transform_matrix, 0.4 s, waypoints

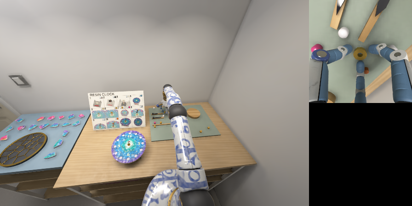R 706 -31 25, 0 0 -100, 100 -4 0, 37, tips 0 -27 147, 23 13 147, -23 13 146. Base. Camera 25 142 705, 77 -8 -64, -10 -99 0
matrix: 0.044 0.999 0.001 0.706 0.999 -0.044 -0.005 -0.031 -0.005 0.002 -1.000 0.025; gripper: 0.037; thumb: 0.000 -0.027 0.147; index: 0.023 0.013 0.147; middle: -0.023 0.013 0.146
base: 0.000 0.000 0.000

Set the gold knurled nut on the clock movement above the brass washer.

matrix: 0.033 0.999 0.001 0.706 0.999 -0.033 -0.005 -0.031 -0.005 0.001 -1.000 0.025; gripper: 0.024; thumb: 0.000 -0.019 0.147; index: 0.017 0.009 0.147; middle: -0.017 0.010 0.146
